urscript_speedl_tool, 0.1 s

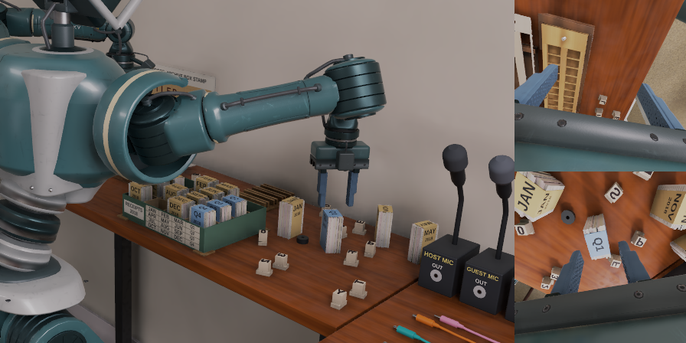R 188 467 1304, 1 100 0, 98 -1 19, 49. L -319 391 1633, -1 100 0, -67 -1 -74, 110. Base. Camera 1377, 2 30 95, 100 -5 0

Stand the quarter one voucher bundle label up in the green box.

speedl(in_tool([0.021, -0.007, 0.069, 0.00, 0.00, 0.08]), a=5) # right
rq_move(159) # right
speedl(in_tool([0.000, 0.000, 0.000, 0.00, 0.00, 0.00]), a=5) # left
rq_move(0) # left
set_base([0.000, 0.000, 0.00])
